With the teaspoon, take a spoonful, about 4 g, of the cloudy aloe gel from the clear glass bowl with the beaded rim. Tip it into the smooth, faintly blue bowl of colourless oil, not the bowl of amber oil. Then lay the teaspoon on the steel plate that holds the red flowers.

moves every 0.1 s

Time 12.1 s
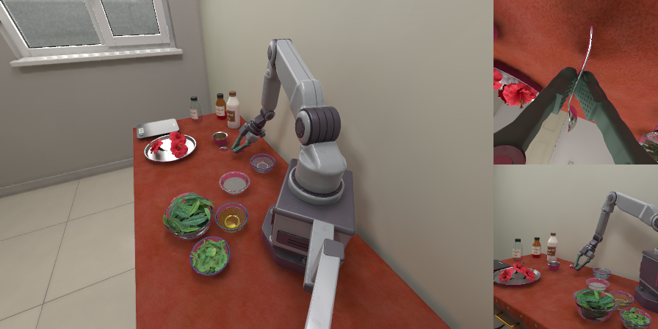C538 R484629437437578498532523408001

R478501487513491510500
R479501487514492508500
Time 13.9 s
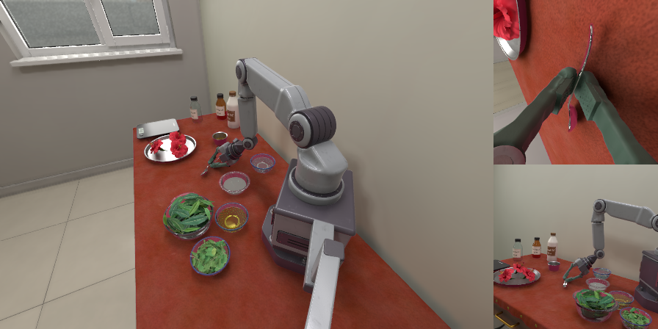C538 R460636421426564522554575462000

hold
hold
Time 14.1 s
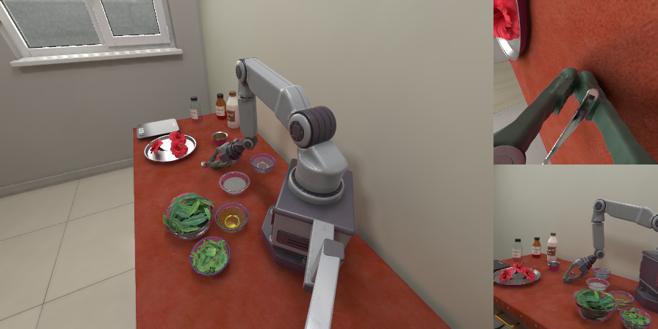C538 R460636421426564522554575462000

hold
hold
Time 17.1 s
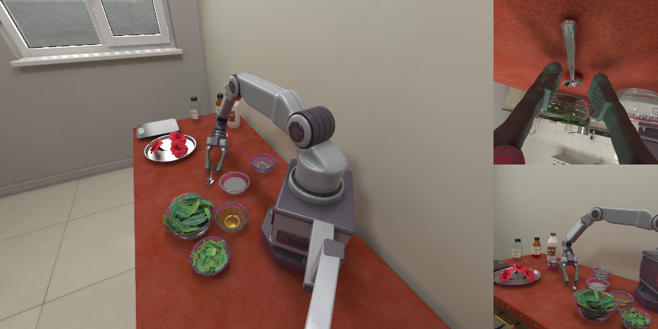C538 R464634409486573434598500479026

R495502500501487500495
R496504501501489500500
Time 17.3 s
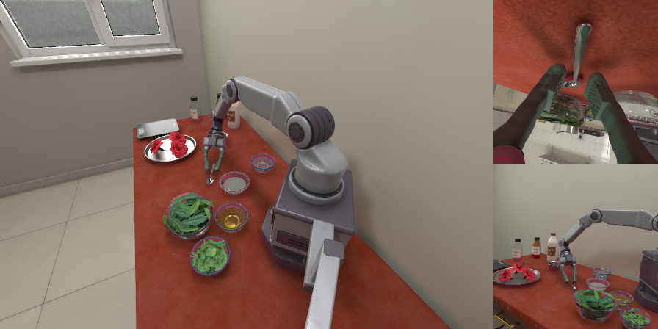C538 R463635410492574433599500488021

R497506500501493500500
R498505500500496500500
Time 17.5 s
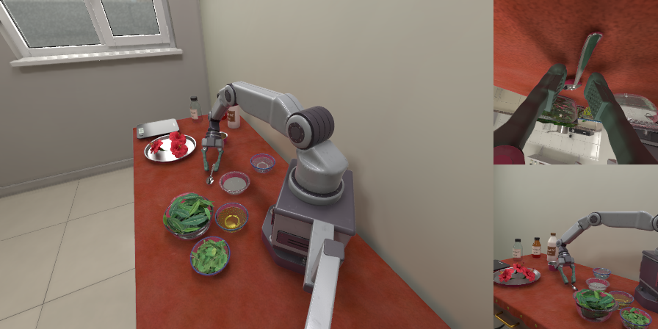C538 R462636410496574433600500494021

R499504500
R500502500
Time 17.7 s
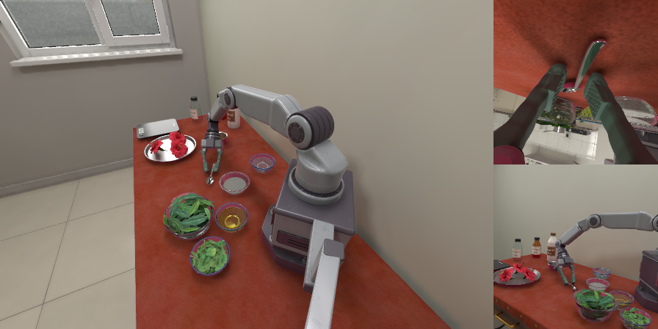C538 R462637410497574433600500496021

hold
hold
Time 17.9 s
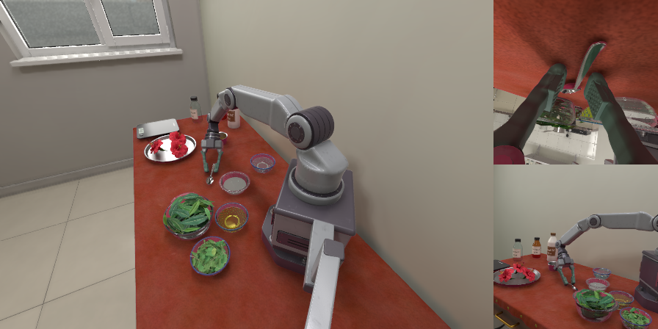C538 R462637410497574433600500496021

R500501501
hold
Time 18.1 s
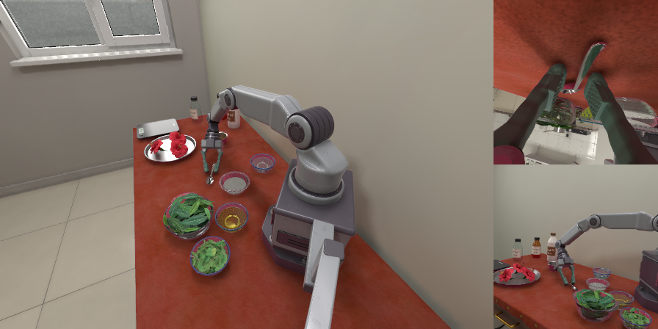C538 R462637410497574433600500496021

R500502500
R500503500
R500503500500500500497
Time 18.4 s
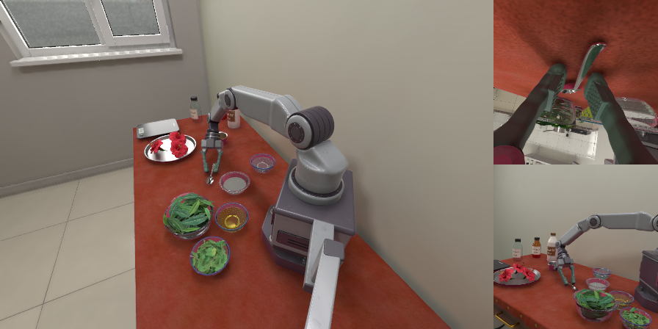C538 R462637410497574433600500496021

hold
hold
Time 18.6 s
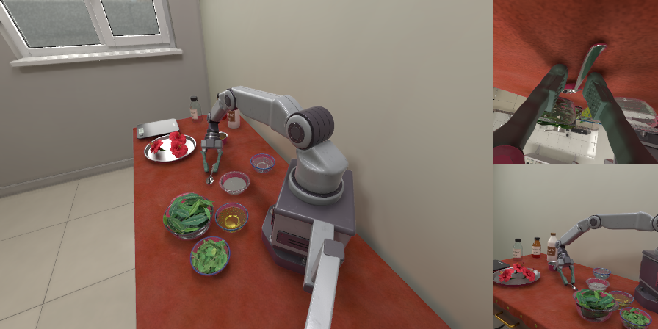C538 R462637410497574433600500496019

hold
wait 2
R501503500501500500491
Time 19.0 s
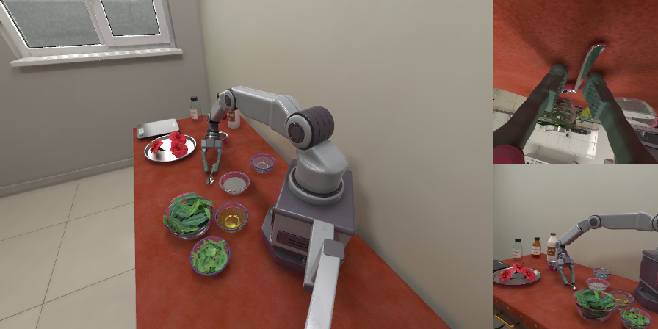C538 R462637410497574433600500496019

R501503500501500500491
R501503500500500500491
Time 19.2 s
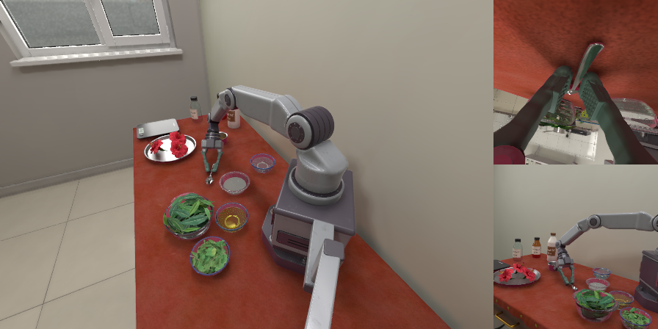C538 R462637410497574433600500496010

R500502500500500500496
hold
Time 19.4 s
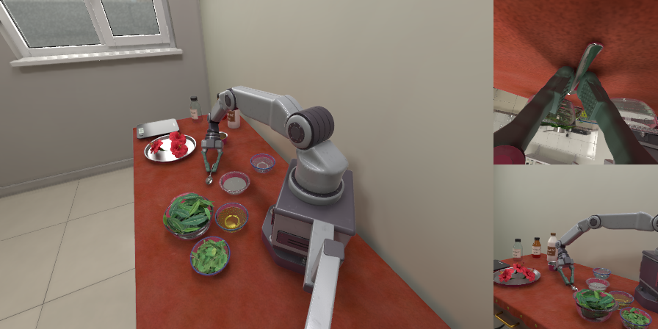C538 R462637410497574433600500496006

hold
hold
R500502500500500500497
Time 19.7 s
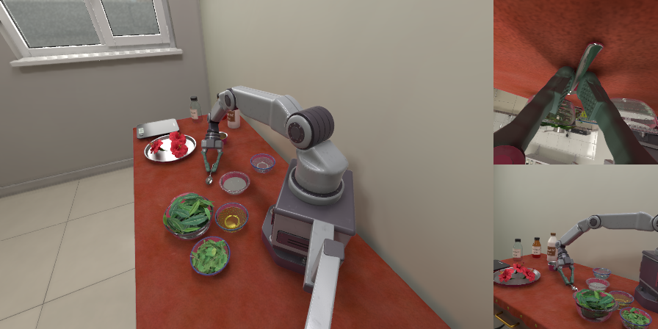C538 R462637410497574433600500496005

hold
hold
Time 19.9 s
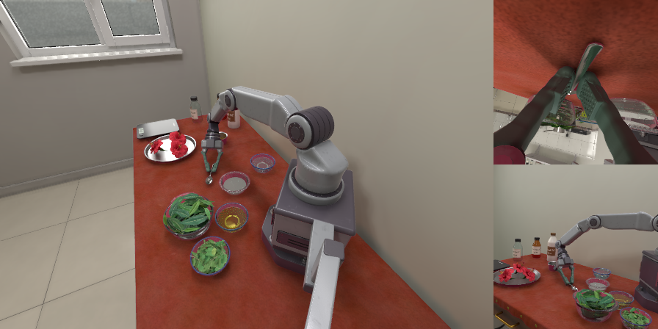C538 R462637410497574433600500496005

R500498499
R500493499
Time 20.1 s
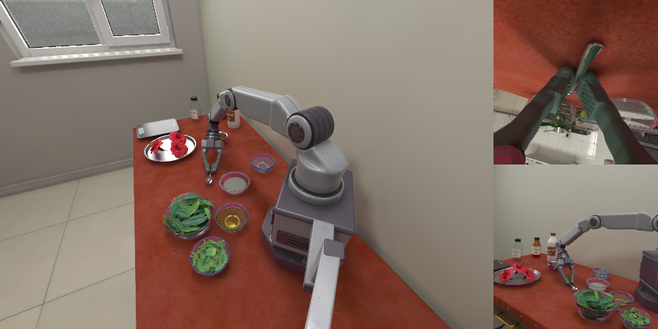C538 R462637410497574433600500496005

R500484500
R500478500
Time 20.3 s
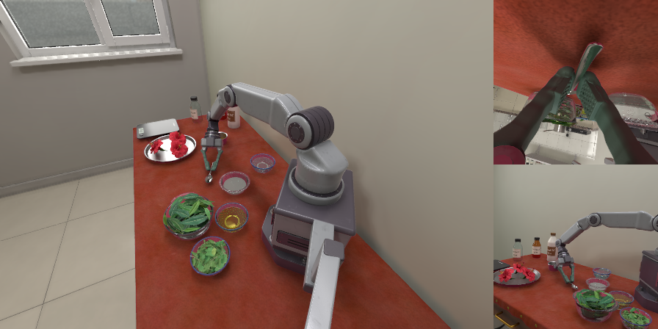C538 R462634410497574433600500496005

R500472500501500500500
R501469500501500499500
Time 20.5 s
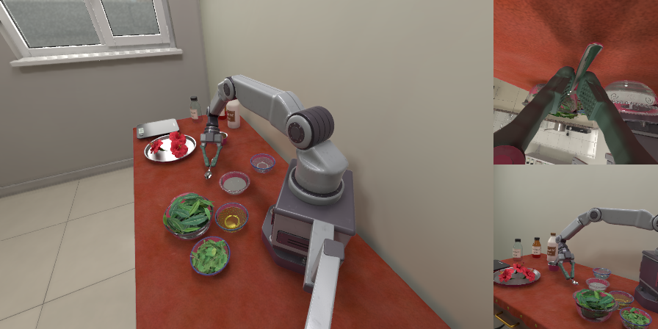C538 R462628410497575434600500496005

R503471499503500497500
R505475498505500494500
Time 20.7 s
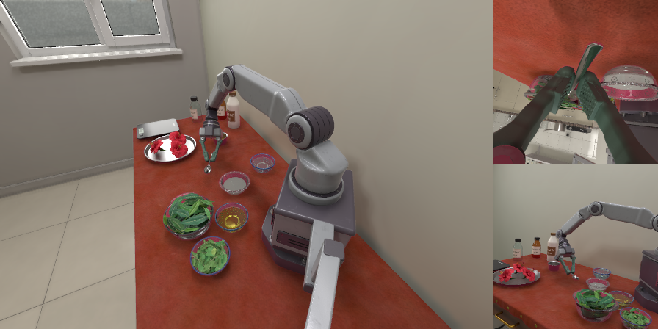C538 R463622410498576435600498495005

R507479498508500492500
R509482497510499491500
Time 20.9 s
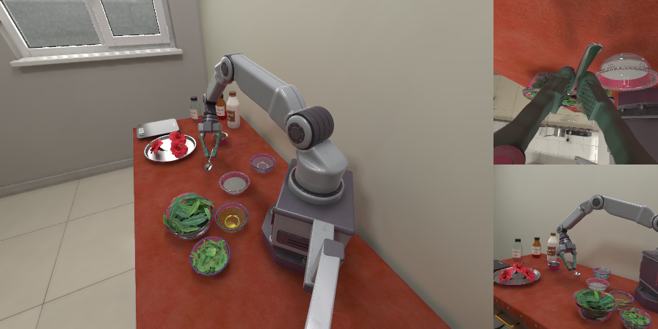C538 R464618409501579438600494495005

R510484497512499490500
R511486497513499490500
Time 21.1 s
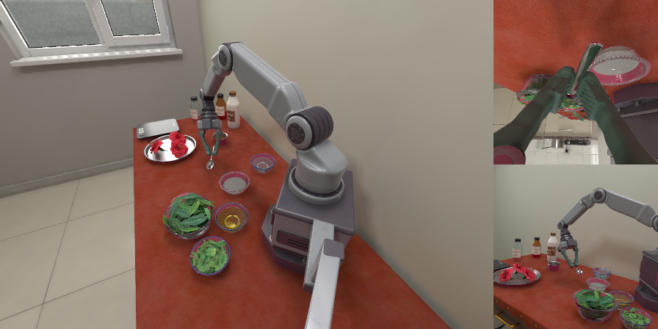C538 R466614409507583445599488495005

R512489497514498490500
R512491497515497491500
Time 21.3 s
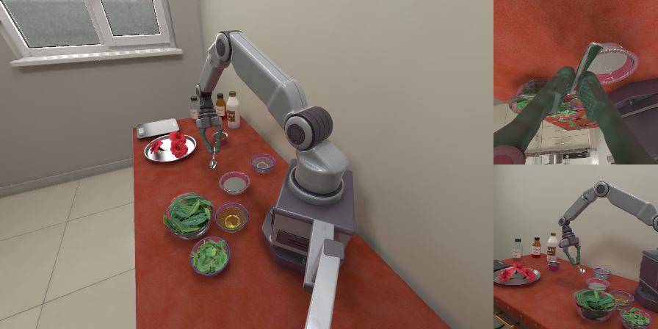C538 R469611408516589457598480494005

R512493497515497492500
R513494496515497493500
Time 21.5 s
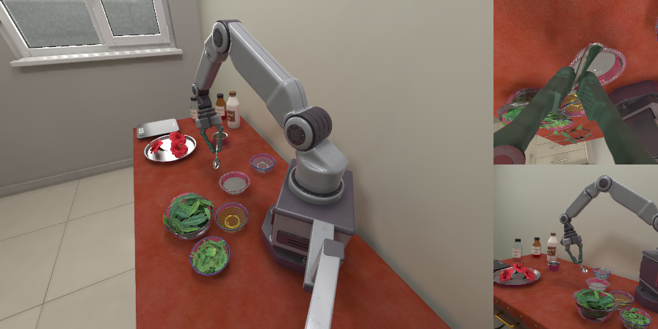C538 R472609407522592468596475494005

R514495496516497494500
R515495496516496496500
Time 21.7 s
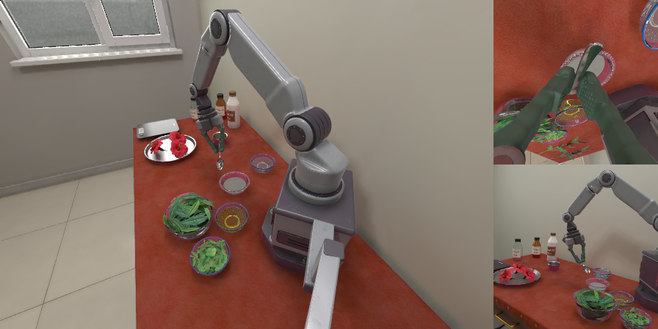C538 R475608406527594480595471492005

R516498495516495498500
R518502494515495499500
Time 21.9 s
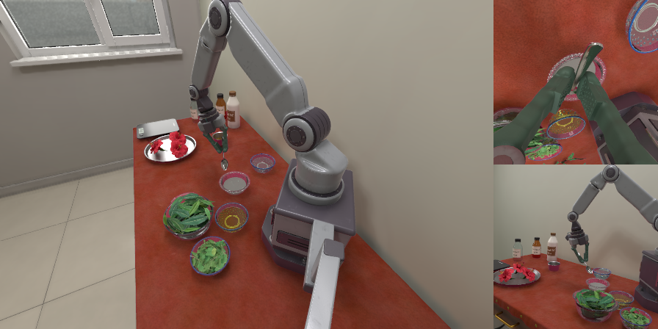C538 R478607405529596493595471492005

R518506494513496501500
R517510494510496502500
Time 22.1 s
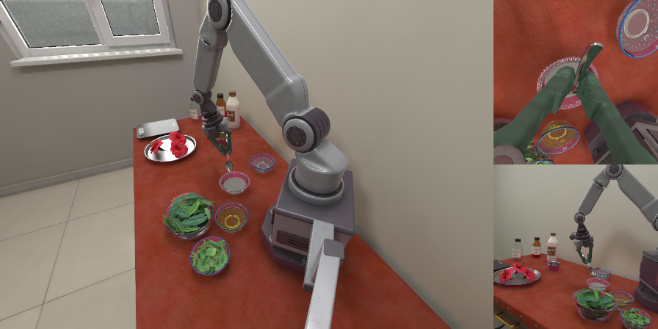C538 R482609404528596503596472493005

R513511495507497502500
R509509496504499501500
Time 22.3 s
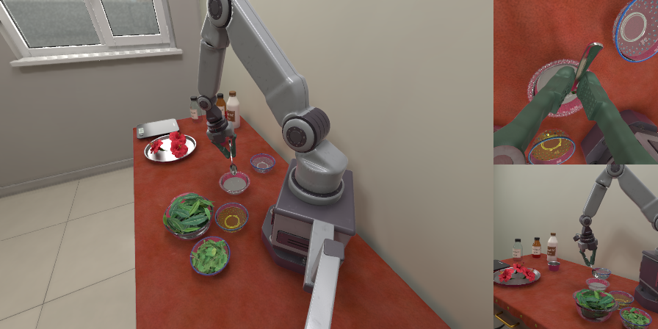C538 R485610403527596508596474494005

R505505498
hold
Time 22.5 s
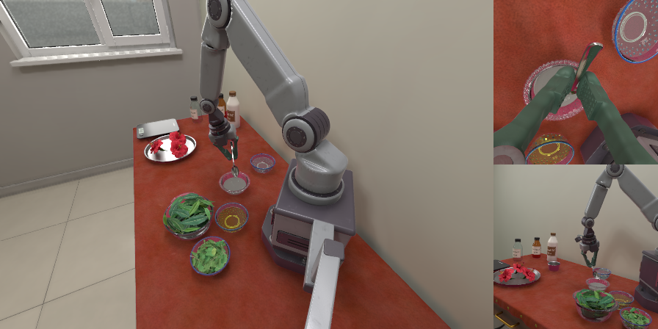C538 R486612402526596511597475493005

R500500500
hold
R500501500
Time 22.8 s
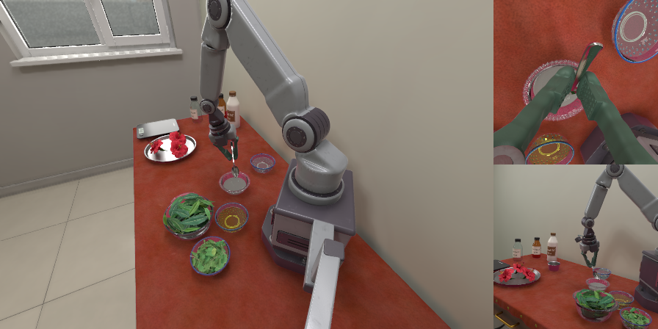C538 R486612402526596511597475493005

R500504500501499501500
R499509499501498501500
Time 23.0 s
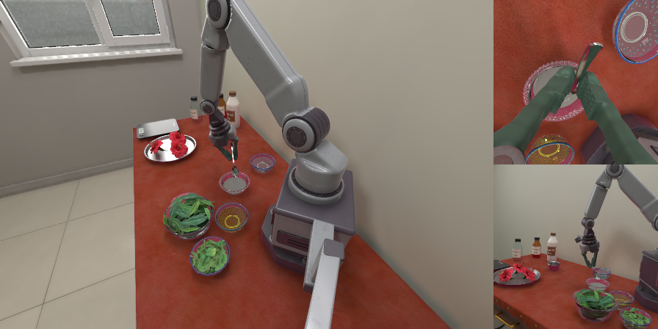C538 R486613402526596511597475493005

R499514499501498501500
R498518499501498502500
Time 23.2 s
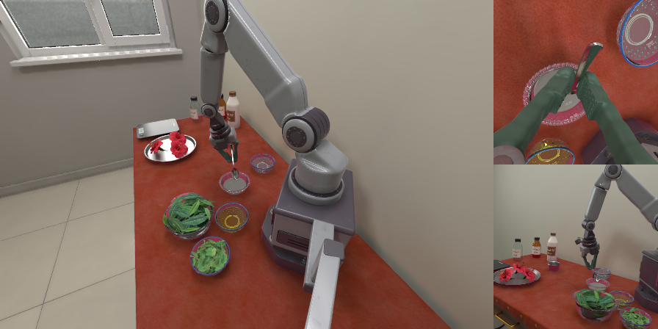C538 R486615402525596512597476495005

R499518499501498501500
R500516499500499500500
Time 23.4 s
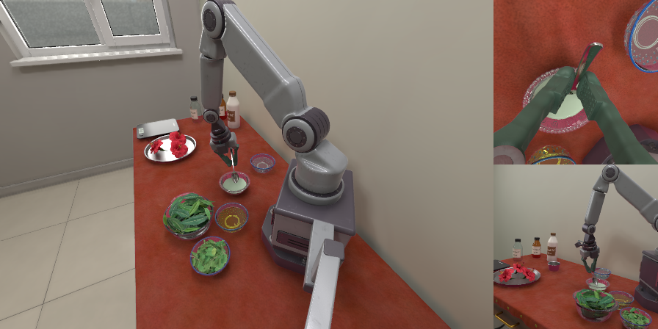C538 R486620401523596513597477496005

R500513498496501500500
R500511497492502500500
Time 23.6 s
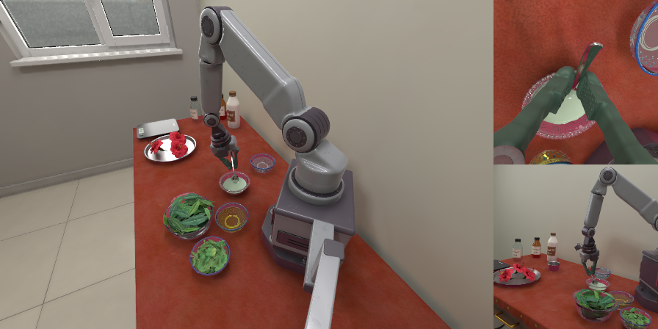C538 R486623401524596512597477497005

R501509495488502500500
R502508493485503501500
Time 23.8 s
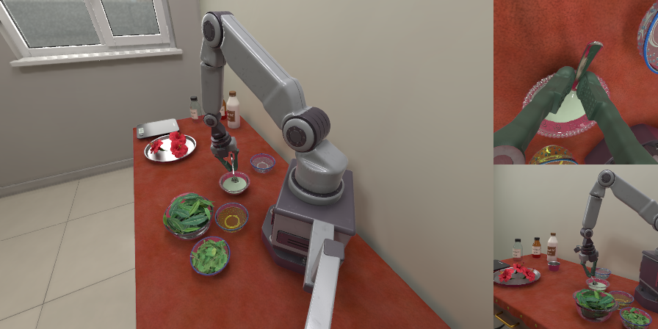C538 R486625400524597505597476497005

R501507492483504501500
R501506492483503502500
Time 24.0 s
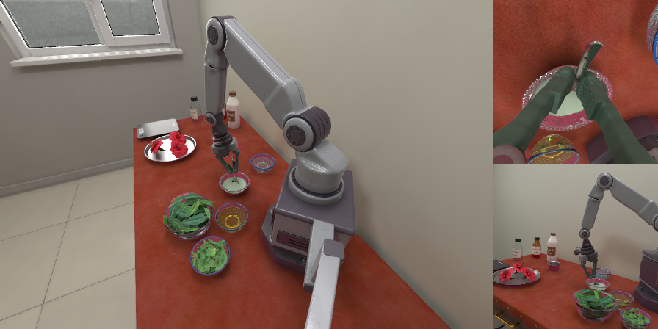C538 R486627399523597489597476497005

R501503495483503503500
R501502497483503504500
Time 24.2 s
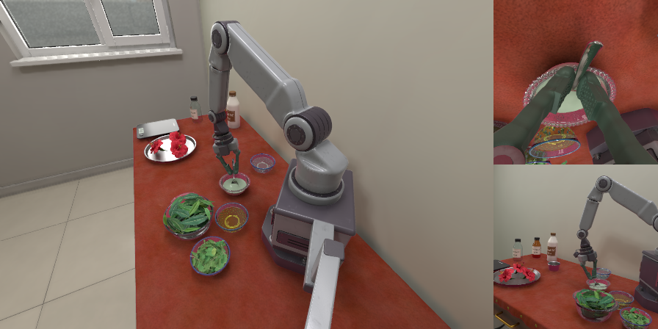C538 R486627398521595477597478498005

R501501498483503505500
R502500498483502506500
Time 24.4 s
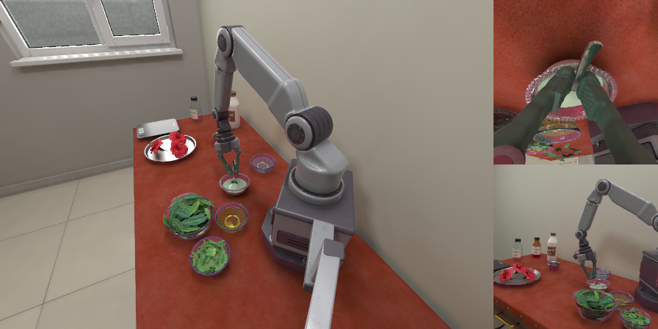C538 R486628397518593468598480498005

R502498499484502506500
R502497500484502505500
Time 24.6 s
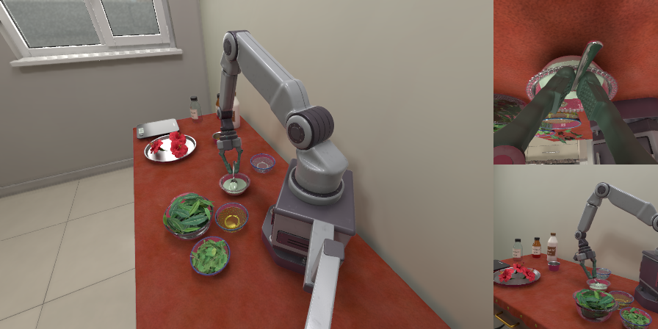C538 R487627397512588453599486498005

R501496501483501505500
R501495502484500506500
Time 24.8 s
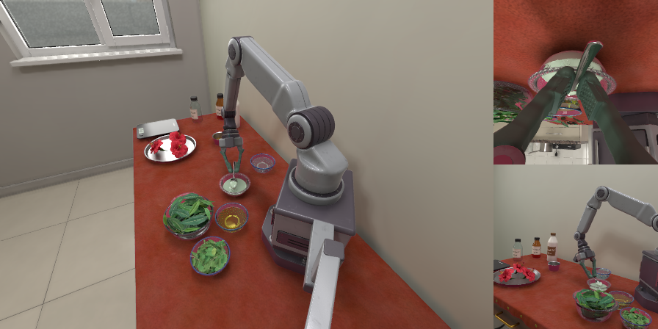C538 R487626397508581443599489499005

R501493502485501505500
R501492503487501504500
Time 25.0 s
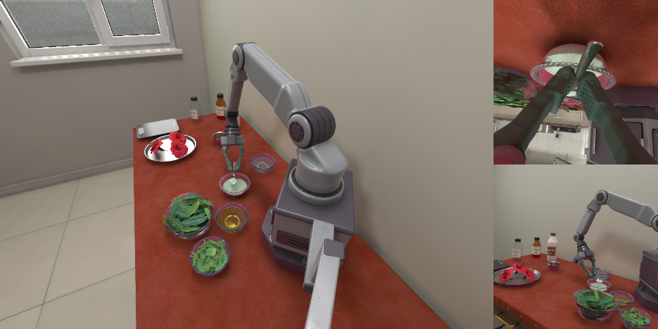C538 R487625398505575434600493499005

R500492503491500502500
R500493503495500501500
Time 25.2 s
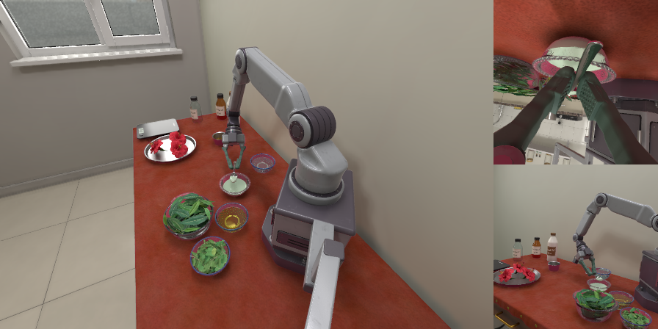C538 R487623399503570428600495500005

R500496501
R500498500499500500500
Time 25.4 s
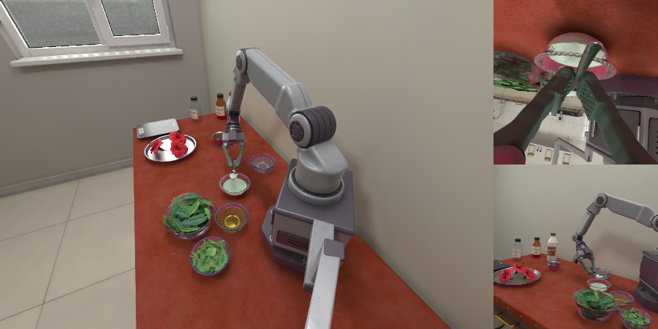C538 R487622399503568427600496500005

R500499500
hold
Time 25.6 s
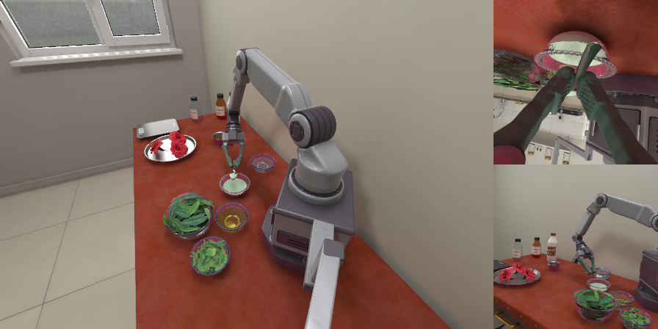C538 R487622399503568427600496500005

hold
hold
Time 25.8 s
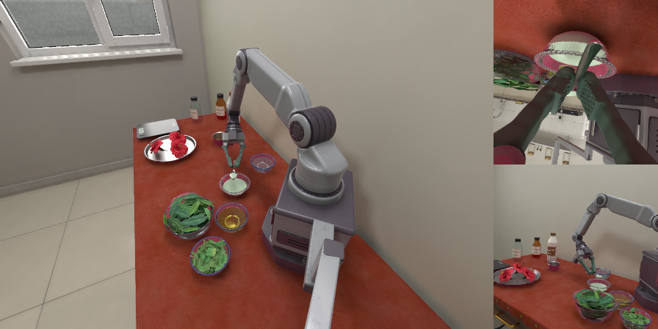C538 R487622399503568427600496500005

hold
hold
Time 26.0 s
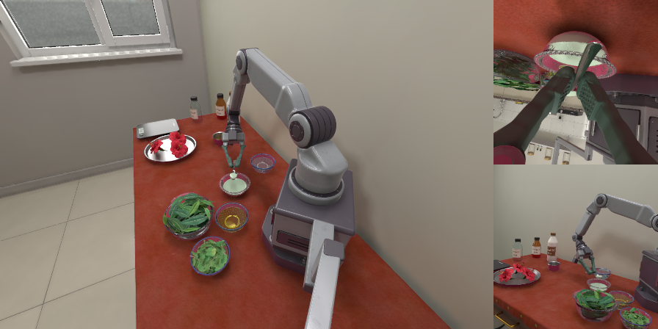C538 R487622399503568427600496500005

hold
hold
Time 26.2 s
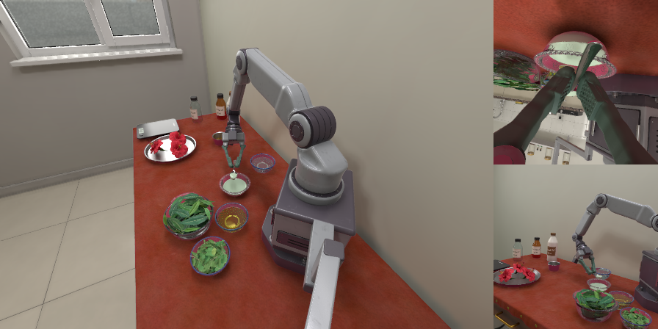C538 R487622399503568427600496500005

R502499503500499500500
R505498506500498500500
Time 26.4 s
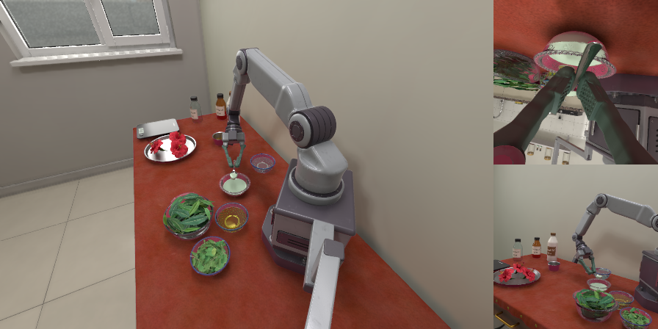C538 R488622399503568427600496500005

R509496512500496500500
R514495518500494500500
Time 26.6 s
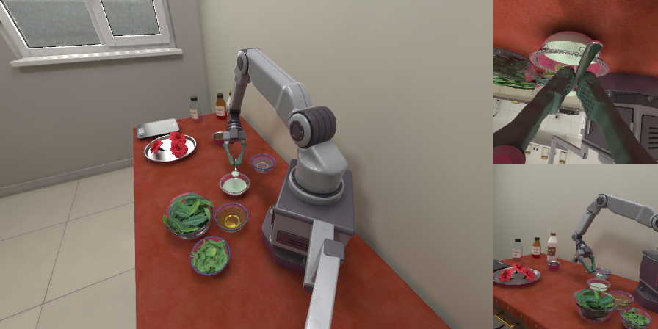C538 R489621402505568427600496503005

R520494525500492500500
R524494531500491500500
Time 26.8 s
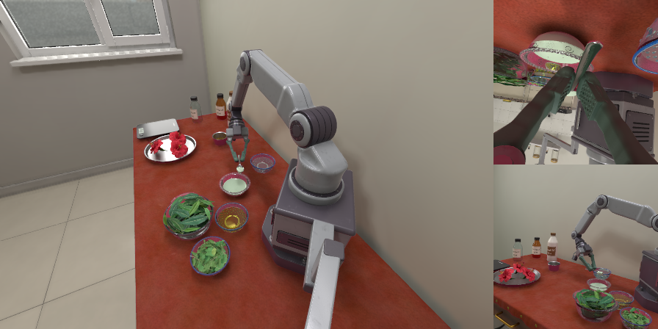C538 R492620405508568427600496507005

R527496534501489500500
R528497535502488500500
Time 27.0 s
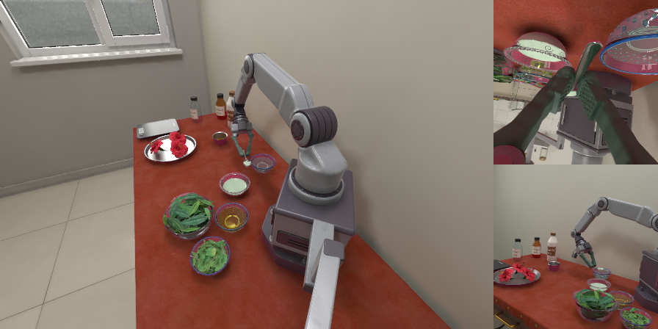C538 R499619415515568429599496517005

R527498534504489501500
R524499531507490501500
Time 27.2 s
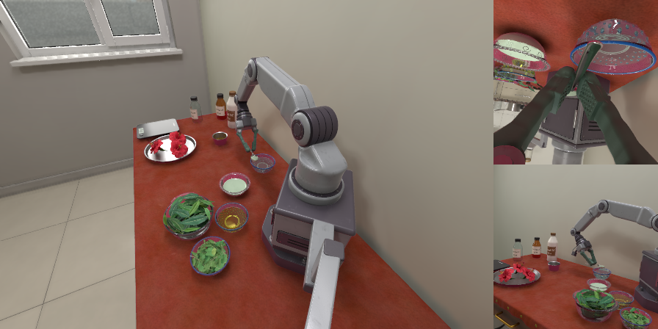C538 R506618422520570432597496525005

R519498524510492499500
R514497517513494496500
